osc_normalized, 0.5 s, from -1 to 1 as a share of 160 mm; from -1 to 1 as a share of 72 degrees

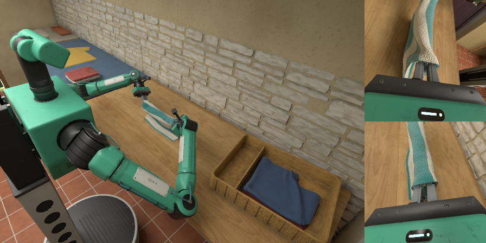R 593 -122 136, 29 80 -53, 88 0 47, 9. L 587 133 138, -20 -80 -57, -94 0 33, 8. Base. Camera -72 -829 915, 56 55 -62, 72 -70 4

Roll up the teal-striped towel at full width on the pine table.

[0.369, 0.044, -0.189, 0.000, 0.000, 0.000, 0.90, 0.377, 0.048, -0.188, 0.006, -0.001, 0.001, 1.00, 0.000, 0.000, 0.000]
